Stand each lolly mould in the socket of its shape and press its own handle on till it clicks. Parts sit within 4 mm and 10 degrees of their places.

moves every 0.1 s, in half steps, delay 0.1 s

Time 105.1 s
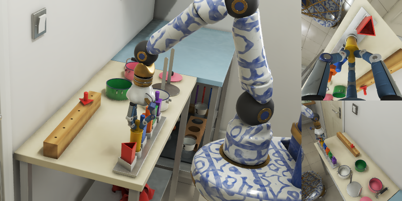C527 R507691581498600503401497512011t500486646i510508646m488507646e567577557

Rt500499500i501500500m499500500
R500504500t500499500i501501500m499501500
R500500500t500498499i502501499m498501499
R500498500t500497500i502501500m497501500
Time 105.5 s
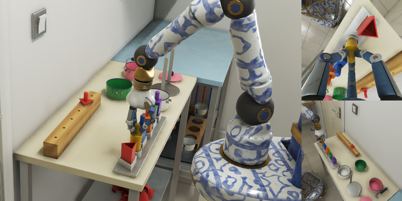C527 R508694581498600503401497512014t500484647i512509647m487508646e565577557

R500496500t500492500i509504500m492504500
R500492500t500491500i510504500m491505501
R499474502
R495454506t500496500
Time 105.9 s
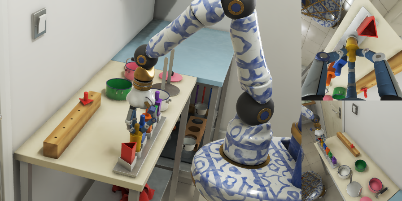C527 R508693581498600503401497512031t500476647i520512646m480511646e567577557

R476442533499500502500
R451442561501500503500
R434460584503502503500
R427478594502504505500e428528505
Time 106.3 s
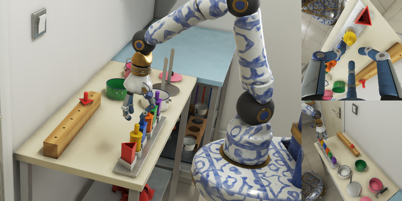C527 R501681590496600503401496512036t500474647i522513646m477513647e565577560

R424494600504504506500
R425502598503504508500
R425508598505504509500
R424512600505504509500
